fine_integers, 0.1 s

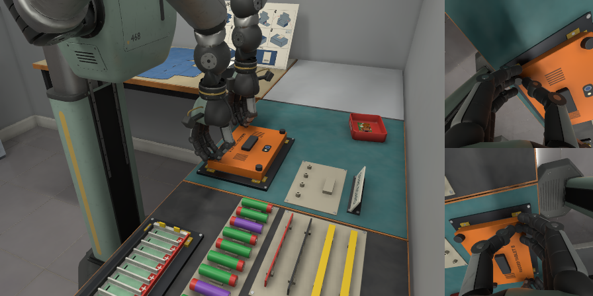R 357 -101 53, -3 1 -100, -99 12 3, 11, tips 0 -15 145, 23 7 145, 0 14 147, -23 7 145. L 357 97 53, -3 2 -100, 80 -60 -3, 11, tips 0 14 145, 23 -4 145, 0 -14 146, -23 -7 145. Base. Camera 669 -722 467, -36 79 -50, 91 41 -1
35675,-10120,5272,20759,-23383,-392,1063,0,-1470,14484,2303,710,14507,0,1363,14744,-2303,712,14512,35750,9654,5304,-27871,-13893,314,1096,0,1444,14493,2303,-374,14471,0,-1421,14626,-2303,-713,14457,0,0,0

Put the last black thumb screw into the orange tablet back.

35587,-10245,5305,14270,-27888,-447,0,0,-727,14211,2303,784,14514,0,247,14347,-2303,787,14519,35759,9704,5451,-30419,-6462,212,0,0,755,14232,2303,-448,14476,0,-393,14217,-2303,-745,14462,9,10,2
